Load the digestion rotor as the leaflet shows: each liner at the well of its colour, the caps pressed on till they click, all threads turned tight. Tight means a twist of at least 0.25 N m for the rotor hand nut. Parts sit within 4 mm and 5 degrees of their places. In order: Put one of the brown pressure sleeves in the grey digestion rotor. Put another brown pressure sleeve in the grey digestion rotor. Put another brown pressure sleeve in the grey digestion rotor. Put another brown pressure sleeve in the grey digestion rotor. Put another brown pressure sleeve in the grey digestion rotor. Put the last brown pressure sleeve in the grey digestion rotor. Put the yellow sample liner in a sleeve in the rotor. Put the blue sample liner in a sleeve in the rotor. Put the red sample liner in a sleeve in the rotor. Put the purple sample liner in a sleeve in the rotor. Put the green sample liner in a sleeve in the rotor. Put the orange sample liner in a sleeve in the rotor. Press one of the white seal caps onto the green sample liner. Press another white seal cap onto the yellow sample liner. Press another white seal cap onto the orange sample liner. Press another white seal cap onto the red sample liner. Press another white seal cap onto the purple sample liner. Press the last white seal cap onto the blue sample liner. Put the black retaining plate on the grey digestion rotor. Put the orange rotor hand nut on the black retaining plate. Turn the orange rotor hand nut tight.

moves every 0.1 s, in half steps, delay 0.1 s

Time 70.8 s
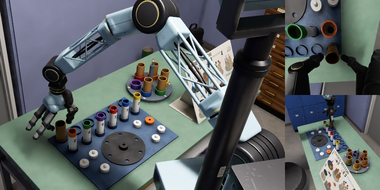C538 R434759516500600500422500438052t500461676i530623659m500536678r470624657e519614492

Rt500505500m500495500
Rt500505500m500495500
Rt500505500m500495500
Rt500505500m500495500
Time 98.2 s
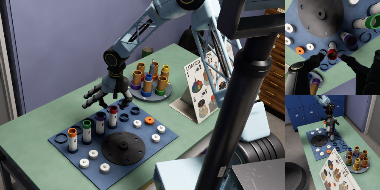C538 R489752543500600507400500498050t500462676i530625657m500535678r470624657e548593494

R500510500500500500500t500505500m500495500
R500504500t500505500m500495500
R500502500t500505500m500495500
Rt500505500m500495500
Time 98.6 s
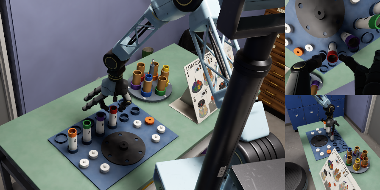C538 R489754543500600507400500498038t500468676i530625657m500529678r470624657e546595494

Rt500505500m500495500
Rt500505500m500495500
Rt500502499m500497499
R500498500t500506498i500496504m500489496r500495504
R500486500t500511496i500493506m500481493r500493506
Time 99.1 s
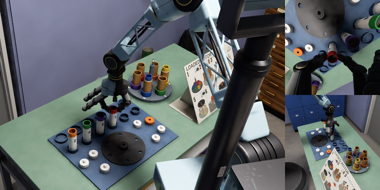C538 R489754543500600507400500498030t500472676i530625657m500525679r470624657e546595494

R500468500t500513496i500493506m500480493r500493506
R502440504t500514496i500492506m500480493r500492506
R505420513i500492506r500492506
R514414538i500492506r500492506
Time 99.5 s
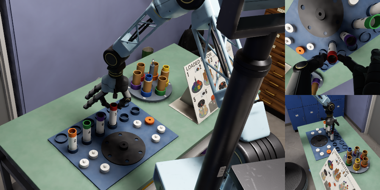C538 R489748543500600507400500498027t500473676i530618663m500523678r470617663e549591492

R522420562i500492505r500492505
R530436587i500492505r500492505
R533452598i500492505r500492505
R534462602500498500500i500492505r500492505
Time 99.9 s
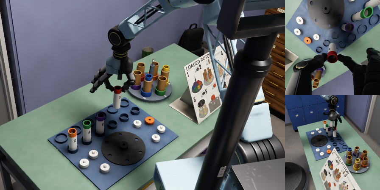C538 R493731555500600507400500498027t500473676i530608670m500524678r470607670e558586491

R536466604i500493504r500492504
R536466604
R534468604
R534466604i500498500r500497501
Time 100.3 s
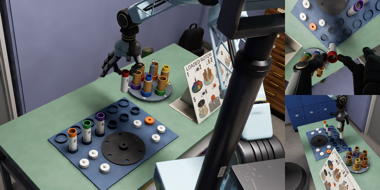C538 R500724576500600507400500497027t500473676i530600675m500524678r470598675e564591499

R536466604500498500500
R536466604i500498501
R536468604i500497501
R534468602502500500500
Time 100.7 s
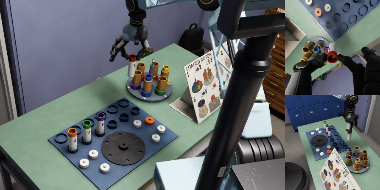C538 R507717598499600506400499496027t500473676i530597675m500524678r470595676e568600507

R534466602
R533470598
R531474591502500500500
R526494583
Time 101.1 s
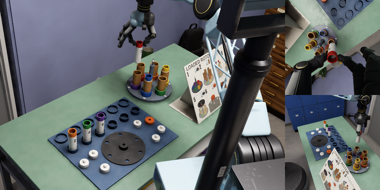C538 R514710620499600506400499496027t500473676i530594676m500524678r470595676e568614516

R525516575
R520540564502500500500
R512554539
R503560514
